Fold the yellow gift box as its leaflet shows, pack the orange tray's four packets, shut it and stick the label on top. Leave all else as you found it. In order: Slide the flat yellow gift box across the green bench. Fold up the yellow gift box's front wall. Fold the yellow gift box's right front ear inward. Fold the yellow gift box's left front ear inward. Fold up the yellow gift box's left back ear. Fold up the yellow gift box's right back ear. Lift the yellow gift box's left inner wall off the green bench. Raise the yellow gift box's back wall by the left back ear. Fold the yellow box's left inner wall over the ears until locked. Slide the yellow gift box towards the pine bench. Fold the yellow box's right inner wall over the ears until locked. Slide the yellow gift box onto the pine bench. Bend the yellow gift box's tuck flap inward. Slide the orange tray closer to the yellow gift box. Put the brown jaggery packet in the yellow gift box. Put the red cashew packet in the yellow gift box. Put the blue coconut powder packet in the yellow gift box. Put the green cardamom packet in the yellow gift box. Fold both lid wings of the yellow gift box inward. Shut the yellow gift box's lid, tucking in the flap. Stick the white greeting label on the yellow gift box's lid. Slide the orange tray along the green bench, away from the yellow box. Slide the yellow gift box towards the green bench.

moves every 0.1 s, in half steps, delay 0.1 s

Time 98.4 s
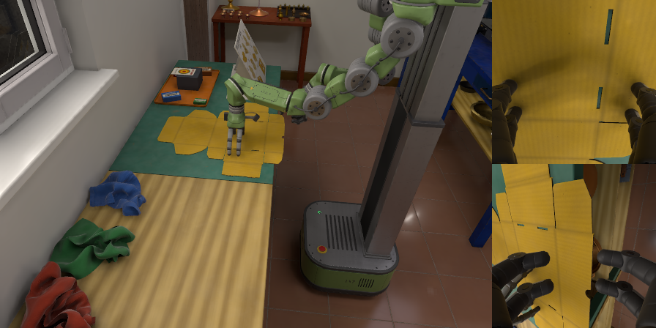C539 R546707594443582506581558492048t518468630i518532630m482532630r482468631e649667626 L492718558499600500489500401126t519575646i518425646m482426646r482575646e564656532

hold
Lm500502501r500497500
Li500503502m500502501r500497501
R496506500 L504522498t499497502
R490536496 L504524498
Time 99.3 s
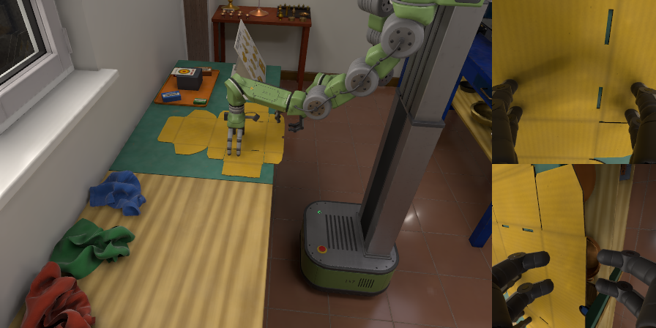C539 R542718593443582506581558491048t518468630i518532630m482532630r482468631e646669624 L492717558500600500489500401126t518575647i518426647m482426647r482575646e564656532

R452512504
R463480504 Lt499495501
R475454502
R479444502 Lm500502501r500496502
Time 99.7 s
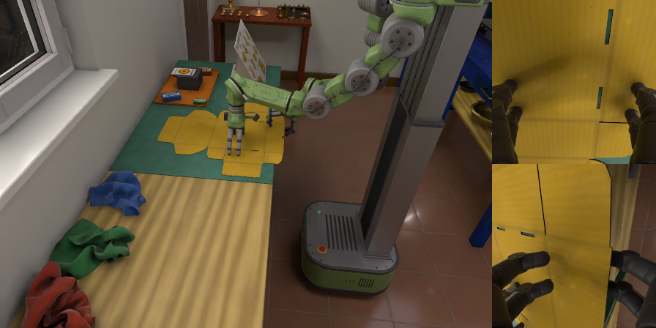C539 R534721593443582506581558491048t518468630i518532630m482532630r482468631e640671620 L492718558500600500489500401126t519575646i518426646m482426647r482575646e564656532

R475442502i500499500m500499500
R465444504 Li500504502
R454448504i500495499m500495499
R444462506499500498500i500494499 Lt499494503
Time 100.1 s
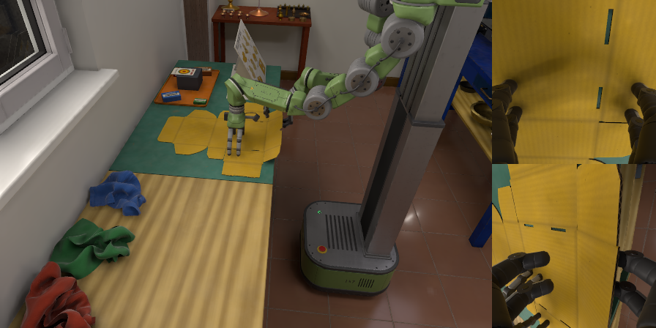C539 R530710594443582506581558491052t518468630i518536631m482536631r482468631e636671617 L492718558499600500489500401126t518575646i518425646m482426647r482575647e564656532

R438474506500500494500m500494499 Lm500503501
R434488507498500486500i500494499m500494499
R434502507498500479500i500494499m500494499 Lr500496501
R438514506497500477500i500493499m500493499 Li500505501
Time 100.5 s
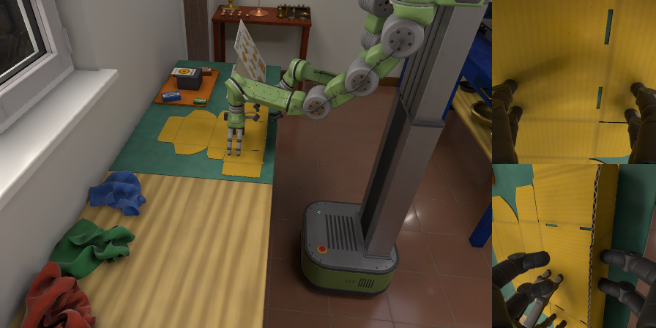C539 R519704595447585506584553491051t518468630i518535631m482534631r482468631e623672612 L492717558499600500489500401126t518575647i518425647m482426647r482574647e564656532

R443522504498500479500i500494499m500494499
R454524504498500484500i500495499m500495499
R471522503m500497499 Lt499494502i500505502
R511500500502502510500
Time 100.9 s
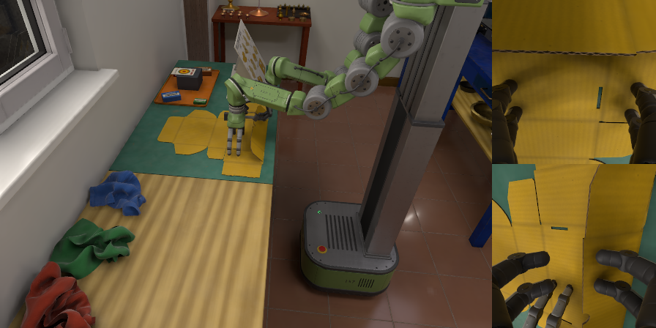C539 R508708596460592504591540490047t518468630i518531630m482530630r482468631e606669609 L492718558499600500489500401126t518575647i518426646m482426646r482574646e564656532

R544480497504500526500m500497501 Lt500493502m500503501r500496502
R566474503502500527500m500499501
R579474513502500521500i500501501m500501501
R583478523501500513500m500502501
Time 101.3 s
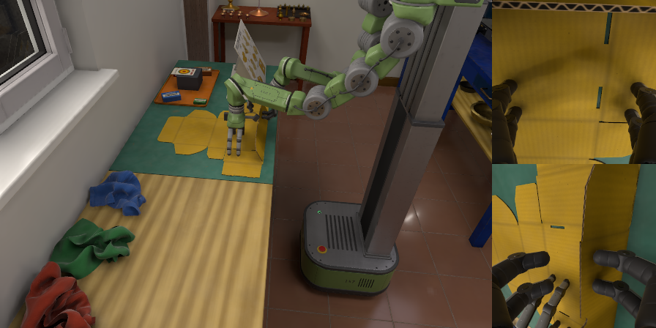C539 R516704596449586505585551490044t518468630i518528629m482528630r482468631e619671611 L492718558500600500489500401126t519574646i518425646m482425646r482574646e564656532

R580484528500502506500i500502501m500503501 Li500506503
R566492523491518504500i500503501
R547498515481536501500m500502500 Lr500495502
R531502507471550499500i500502500
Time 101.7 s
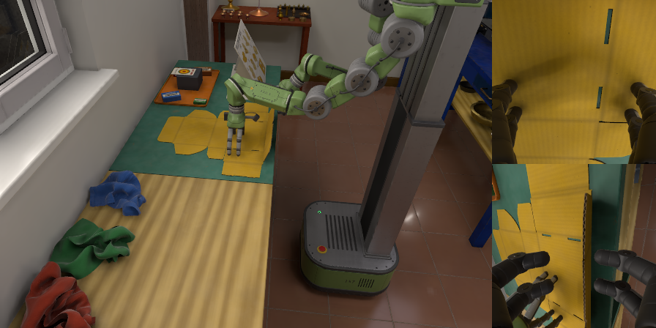C539 R533700601443582507581557485046t518468630i518530631m482531631r482468631e639669617 L492718558499600500489500401126t519574646i518425646m482426646r482574647e564656532

R519504503464558497500 Lt499493503
R517508504462562498500 Lm500504502
R517508504462564498500
R516506502462564498500
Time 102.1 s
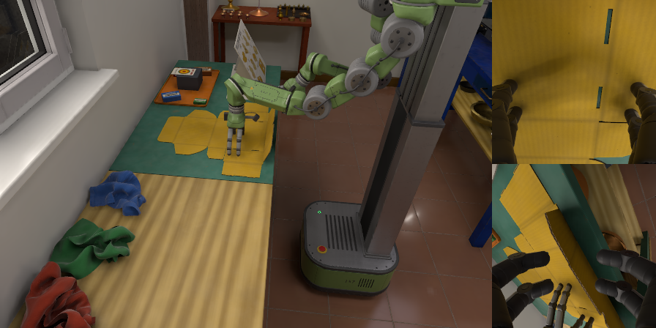C539 R539701603447584509565547441048t518468630i518532631m482532631r482468631e643668618 L492717558500600500489500401126t519574647i518425647m482426646r482574647e564656532

R516506502462564496500e500502500
R516506502462564496500e501502497 Li500506502
R514506503462566498500e506498498 Lt499492502
R514506503462564498500e510496498 Lr500495501
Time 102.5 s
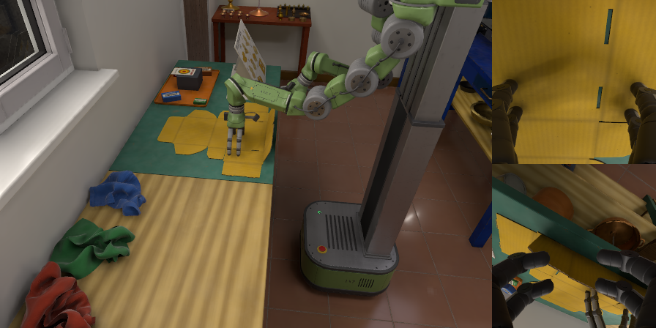C539 R543702603453588508528524407048t518468630i518532631m482532631r482468631e644668618 L492717558500600500489500401126t519574647i518426647m482426647r482574647e564656532

R516506502464560497500e512496497
R509504501478538498500e508498499
R500502500491514499500e502500499 Li500507503
hold
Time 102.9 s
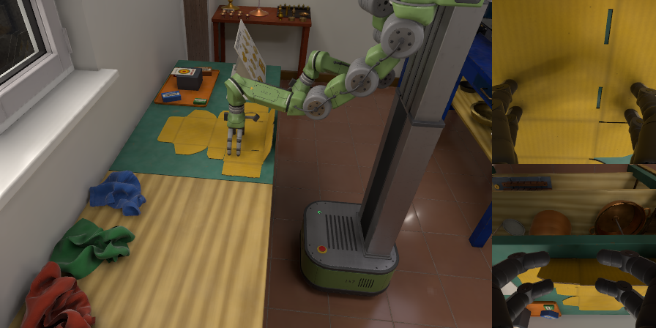C539 R547703604456590505489501401048t518468630i518532631m482532631r482468631e646667618 L492718558499600500489500401126t518574646i518425646m482426647r482574646e564656532

Lt499492503
R494508500 Lr500496502
R481538501500500500500
R467566505
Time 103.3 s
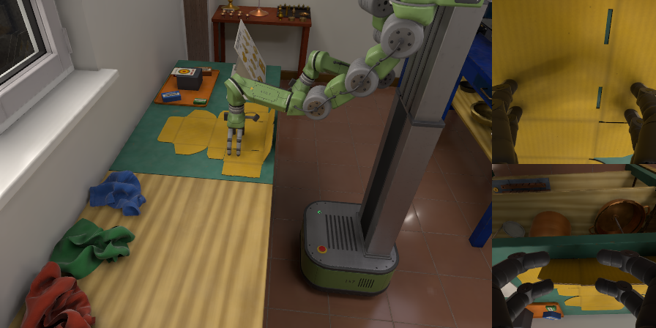C539 R547703604456590505488500401048t518468630i518532631m482532631r482468631e646667618 L492718558500600500489500401126t518574646i518425647m482426647r482574646e564656532

R459572510502494499500 Li500507502m500504501r500495502
R456560514504480498500
R459534517506458498500 Li500508502
R462512518509438496500 Lt499491503
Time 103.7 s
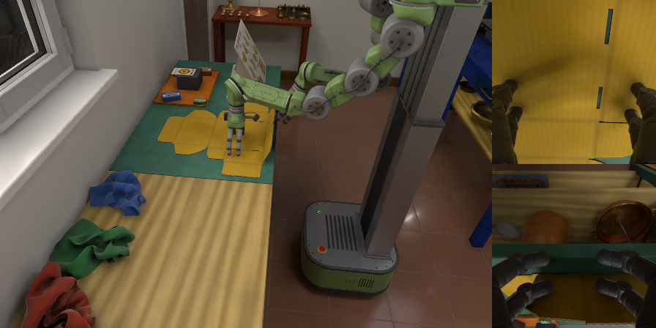C539 R539717605457590503494501400048t518468630i518532631m482532631r482468631e641670615 L492718558500600500489500401126t518574646i518426646m482426646r482574646e564656532

R467500514512430493500 Li500508503r500495503
R469496508514428488500
R470494501518430482500
R473494498522434480500t500503501i500497500m500497500r500502500 Lm500504502
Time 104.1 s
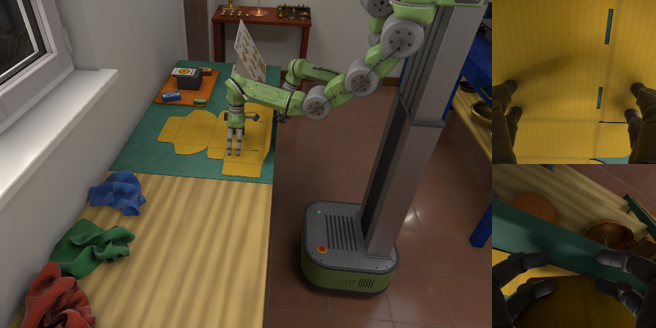C539 R533718608463592491542508410048t518468630i518532631m482532631r482468631e631671612 L492718558499600500489500401126t518574646i518426646m482426646r482574647e564656532

R480494489521448489500t500502500i500497499m500497499r500502499
R485496480518462497500t500503500i500494498m500494498r500506498
R489496472518472501500t500506498i500490497m500490497r500511497 Li500508504r500494502
R490496470516478502500 Lt499491504
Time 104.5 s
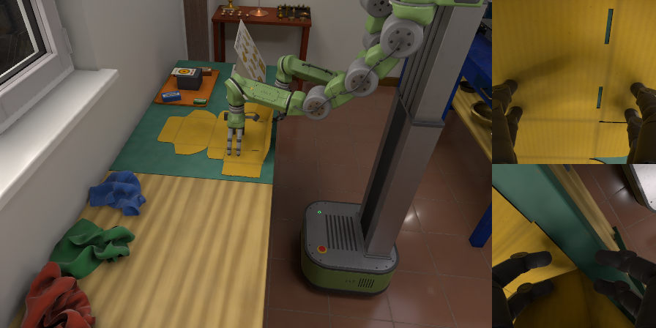C539 R529716606474596493574515435043t518470630i518529630m482529630r482469630e620671612 L492718559499600500489500401126t518574646i518426646m482426647r482574647e564656532

R493496473514480503500t500506498i500492498m500492498r500510497 Lr500494501
R494496479512480504500t500502500i500498500m500496500r500505499
R494498485510482503500t500502500i500497500m500496499r500505499 Lr500495501
R495498487508482503500t500500501i500501501m500499500r500501500
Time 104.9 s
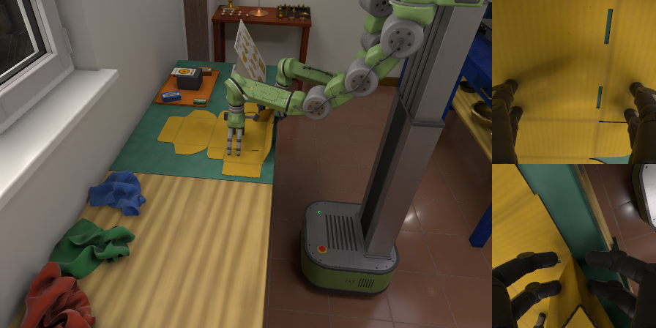C539 R528715601473596500583524450027t518477629i518519628m482521628r482478628e619671612 L492717558500600500489500401126t518574647i518426647m482426647r482574647e564656532

R495500489508482503500t500501500i500499500m500497499r500503499 Lt499491502
R496500491510482503500t500499500i500501500m500500499r500500499 Li500508502
R497500493509482501500t500501499i500499499m500498499r500502499 Lt499492502
R498502494507484501500t500499500i500501500m500501500r500500499
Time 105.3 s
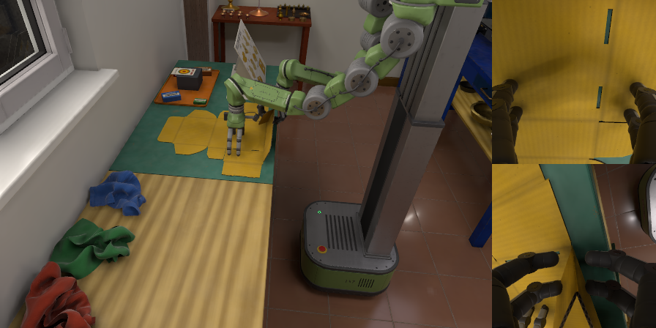C539 R527715599470595502589528463026t518477629i518519628m482520628r482479628e620671612 L492717558500600500489500401126t518574647i518426647m482426647r482573646e564656532

R500502496505484502500t500501499i500499499m500498499r500502499 Lr500496502
R500502496505484502500t500499500i500501500m500501500r500500501
R498502496508484503500t500501500i500499500m500498500r500502500 Li500509503
R498502496508486503500i500498500m500498500
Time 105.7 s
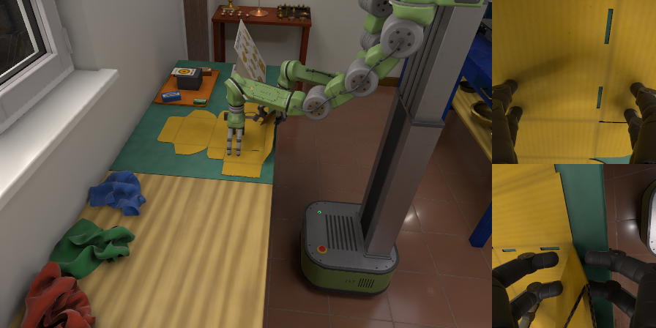C539 R528715598468595503592531476026t518477628i518519627m482519628r482479628e621671612 L492717558499600500489500401126t518574646i518426646m482426647r482574647e564656532

R498502496503492501500t500507499i500492499m500492498r500509498
Rt500507499m500492498r500509498
Rt500506499i500493499r500508498 Lr500496502
Rt500505500i500495499m500493499r500507499
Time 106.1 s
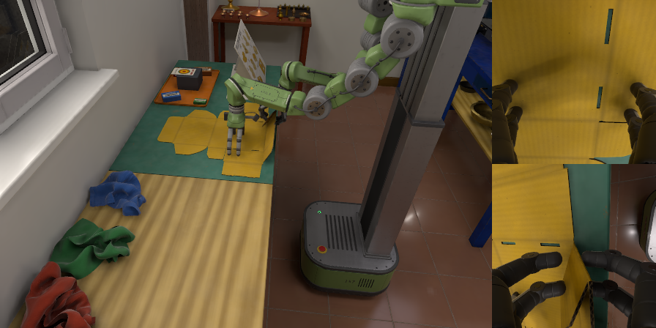C539 R528715598467594503593533483015t518482628i518514627m482515627r482484627e622672612 L492717558499600500489500401126t518574646i518426646m482426647r482574647e564656532

Rt500504500i500495499m500494499
Rt500504500m500494499r500505499 Lr500496501
R497500499503494501500i500497500m500496499 Lt500492503
R497500499505488502500t500502500i500497500m500495499r500504499
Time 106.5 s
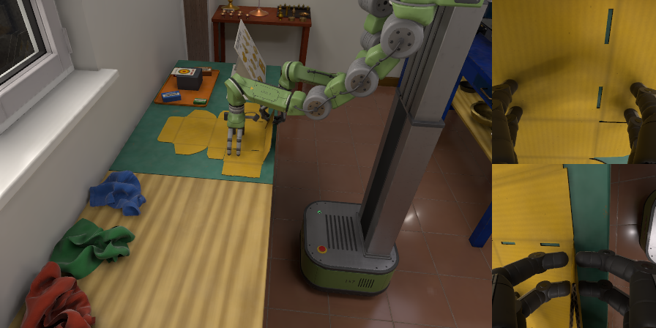C539 R528715598467594503593533483005t518488628i518509626m482511627r482489627e622672612 L492717558499600500489500401126t518574647i518426646m482426647r482574647e564656532

R499500498504490500500i500497499m500495498r500505498
R499498498i500497499m500496499r500505498
R499496498499504503500t500499500i500498499m500498499r500504498 Lt499492503i500509504r500497502
R500492500497510508500
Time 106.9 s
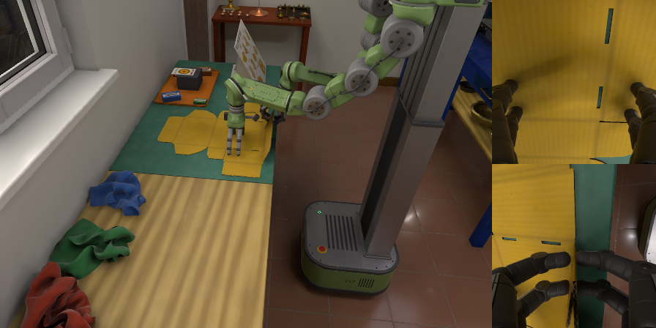C539 R528715598466594504593534489004t518490628i518509628m482509628r482488629e622672612 L492717559499600500489500401126t519574647i518426646m482426647r482574646e564656532

R503488501497514510500i500499500m500499499r500503499
R503486501497516510500t500498501i500502501m500501500r500501500
R501486502496516512500t500497503i500505503m500503502r500498502 Lt499493502
R502488504496516512500i500505503m500503502r500497502 Lr500496501
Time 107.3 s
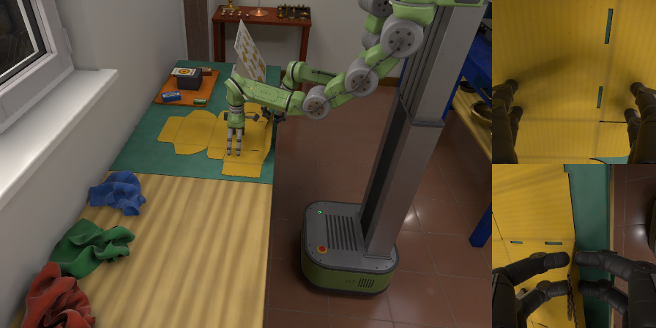C539 R529712598460592506589540479004t518488628i518509628m482512629r482489629e626671613 L492717559500600500489500401126t519574647i518426647m482426647r482574647e564656532

R506478504497516514500t500493502i500509502m500508501r500491501 Lm500503501
R513462505500516517500t500499500i500502501m500502500r500497500
R505452513499516513500t500495500i500506500m500506499r500493499 Li500508503
R490450519493516503500t501500500i500501500m500501499r500498500
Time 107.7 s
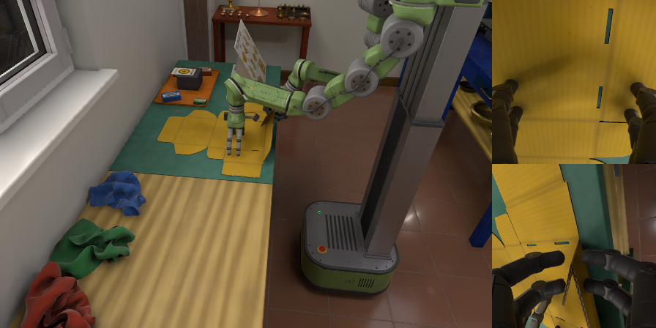C539 R530706599451587510581549468017t518483631i518516631m482519632r482482631e632671615 L492717559500600500489500401126t519574646i518426647m482426647r482574647e564656532

R464456528481518486500t500494500i500506500m500506498r500493499 Li500508502
R438464534470520469500t500494500i500507500m500507498r500495500
R426468541464520459500m500505500
R423466544463520457500t500499500i500501500m500499501r500501500e337460508
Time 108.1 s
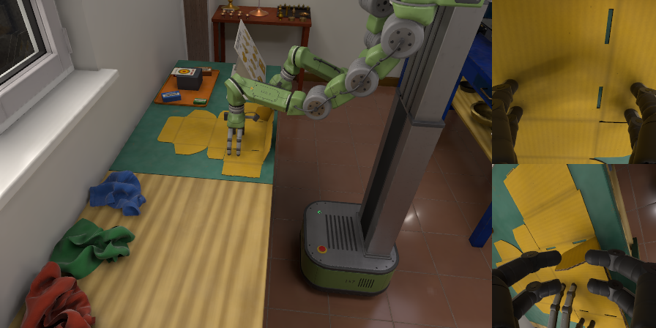C539 R524697604459591504579537452026t518478631i518521631m482524630r482477630e619670612 L492717559499600500489500401126t518574646i518426646m482426647r482574647e564656532

R418484542468530470500t500496500i500505500m500502501r500497500e368464521 Lt499493503
R411512536473548487500t500492500i500508500m500506500r500492500
R409536531477564496500r500492500 Lm500503501
R406546530479570502500
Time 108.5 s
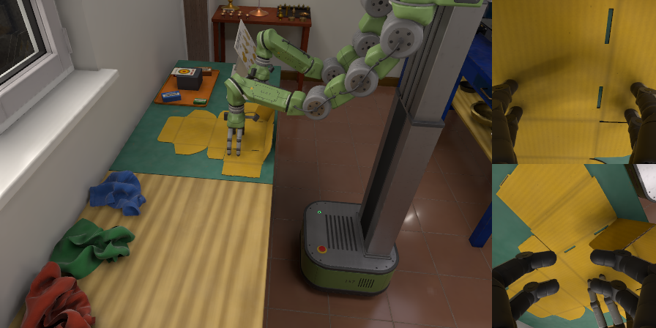C539 R507694613479597487569506428038t518473631i518527631m482527631r482473631e591663615 L492717559499600500489500401126t518574647i518426646m482426647r482574647e564656532

R406550530482570503500 Li500508503
R405550528483570505500i500501500
R405550528481572506500
R407550527481570506500 Lm500502502
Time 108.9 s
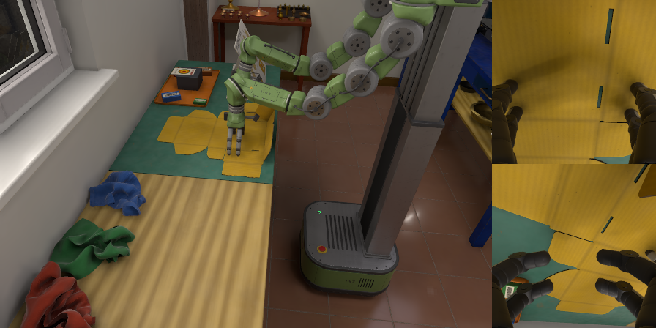C539 R487704620471595485524492403047t518468631i518532631m482532630r482468631e579659618 L492717559500600500489500401126t518574647i518426646m482426646r482574647e564656532

R434536518489550505500
R473516507497522503500
R495506498 Lt499494502
hold
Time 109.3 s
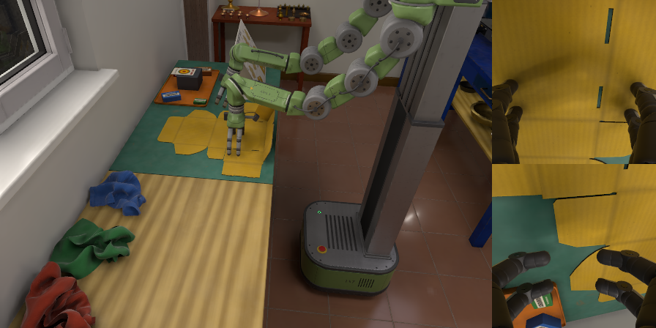C539 R473710624465593487489482402048t518468631i518532631m482532630r482468631e571654620 L492717559500600500489500401126t519574647i518426646m482426647r482574647e564656532

Li500508504
Lm500502500r500497501
R497504499
R499504498
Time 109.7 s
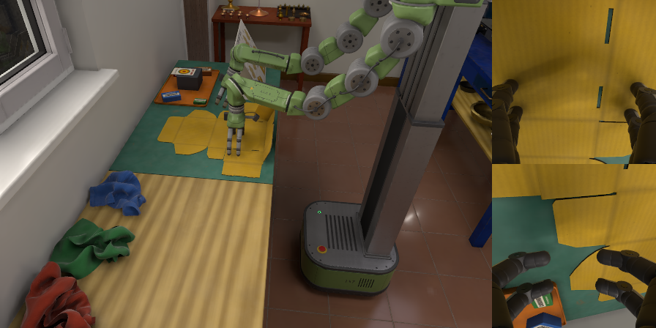C539 R473710624464593488489483402048t518468631i518532631m482532630r482468631e572654620 L492717559499600500489500401126t519574647i518426647m482426647r482574647e564656532

R499504498 Li500507502
hold
hold
R499530498
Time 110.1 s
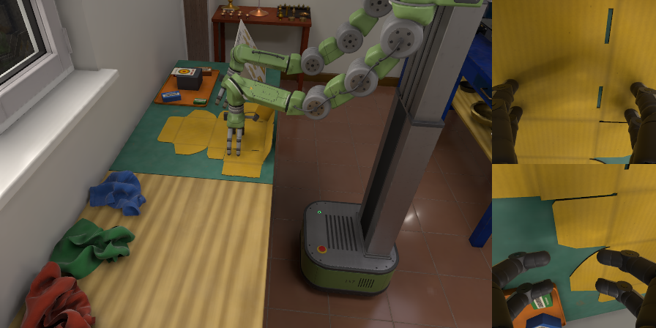C539 R473711624464592488489483402048t518468631i518532631m482532630r482468631e572654620 L492717559500600500489500401126t519574647i518426647m482426647r482574646e564656532

R498554496
R498546496
R498522494
R499510487 Lt499495502
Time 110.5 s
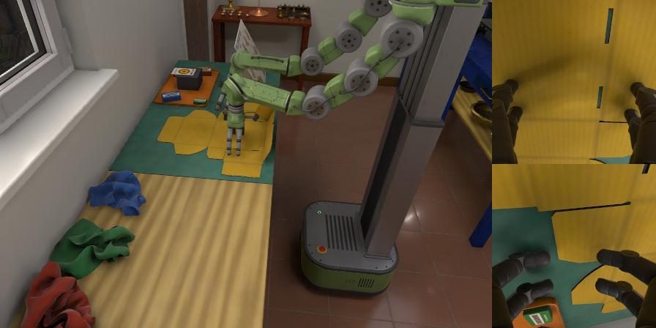C539 R473718624464593488489483402047t518469630i518532631m482532630r482468631e571655620 L492717559500600500489500401126t519574647i518426647m482426646r482574646e564656532

R498510479
R496510476
R497506477t500500502 Lm500502501
R499494481
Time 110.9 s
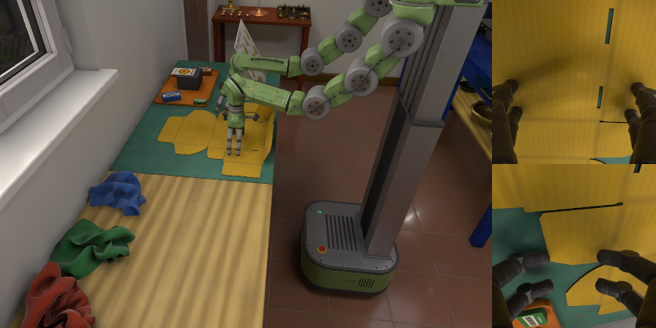C539 R473718621464593489489484402049t518467630i518532631m482532630r482468631e571655619 L492717559500600500489500401126t518575647i518426647m482426647r482574646e564656532

R500482483t501504501 Lr500496502
R498474484 Li500506502
R498468484t501509498
R496468480t500511497
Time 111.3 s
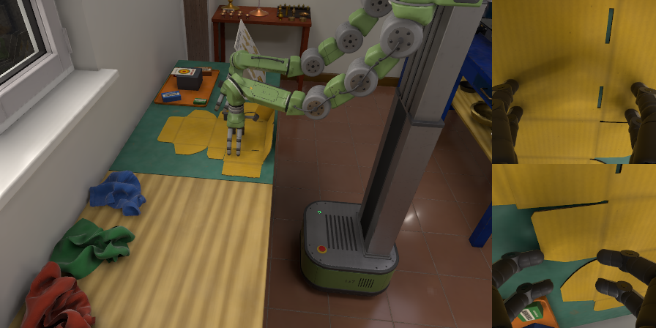C539 R473715619464593488489484402055t519460633i518532631m482532630r482468631e571655618 L492717559500600500489500401126t519575647i518427647m482426647r482575646e564656532

R497476482t500513496 Lt498494502
R501496502t500514496
R504520524t499514496 Li500505502
R502542527t499511497 Lr500495502
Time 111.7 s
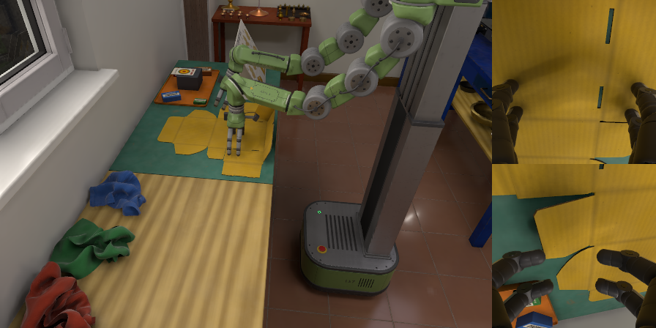C539 R473710619464593488489484402051t519465632i518532631m482532630r482468631e571654618 L492717559500600500489500401126t518575646i518427647m482426647r482575647e564656532

R500548517
R500538506t500500499
R500520494t500494501 Lm500502501
R497506477t500492502
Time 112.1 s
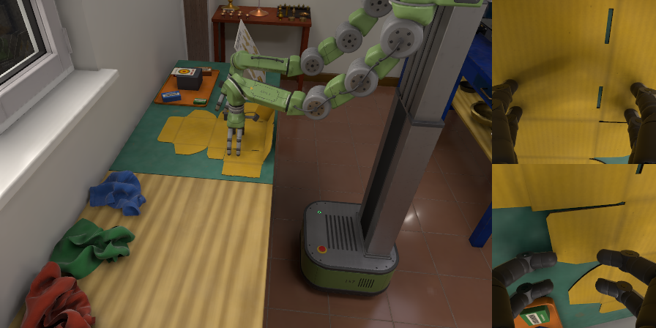C539 R473718622464593488489483402040t518475629i518532631m482532630r482468631e571655619 L492717559500600500489500401126t518574647i518426646m482426647r482574647e564656532

R495500465t500493503
R496486463496500500500t500496503
R495472467492500501500
R494458470479500502500t500501500 Lr500496501
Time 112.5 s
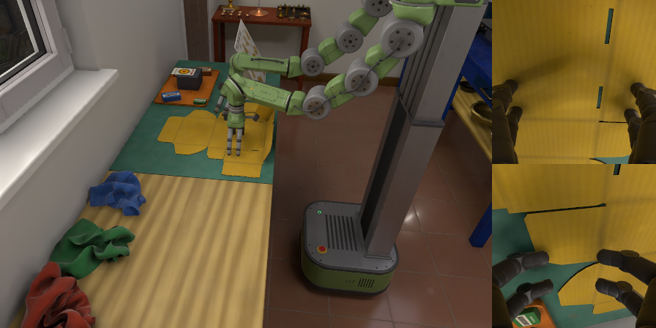C539 R473717617464592487489482402049t518467631i518532631m482532630r482468631e571655617 L492717559500600500489500401126t518574647i518426646m482426647r482574647e564656532

R495456467469500504500
R492462460477500503500
R492476449 Lt499495502
R491488441
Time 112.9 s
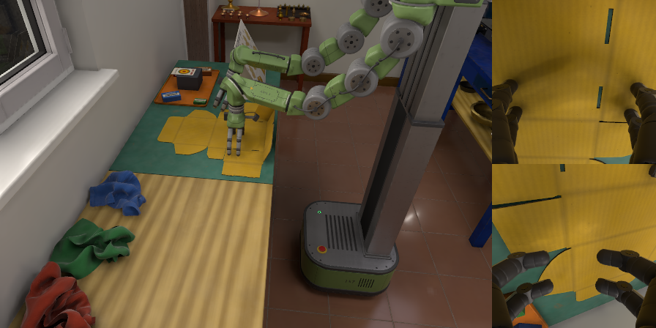C539 R472708609462588473489467406048t518467631i518532631m482532630r482468631e572654618 L492717559500600500489500401126t518574647i518426646m482426647r482574646e564656532

R492500438
R492514443
R493524447
R493532457
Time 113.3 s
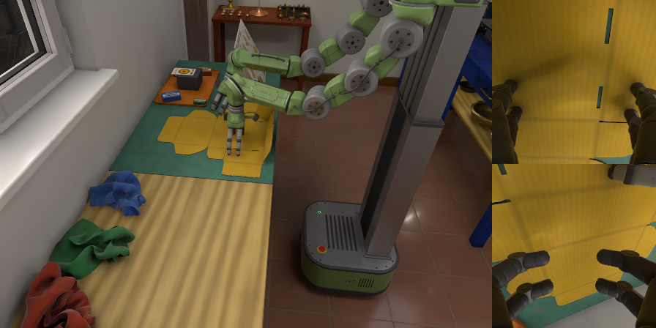C539 R470707597462588473489466406048t518467631i518532631m482532630r482468631e570653613 L492717559500600500489500401126t518574647i518426646m482426647r482574646e564656532

R495536467 L506522498
R498532479 L503494501i500506503
R497516493 L500464504t500494501i500506501m500504500r500495501
R501492508 L499446503t501498501i500505502m500505502r500495502
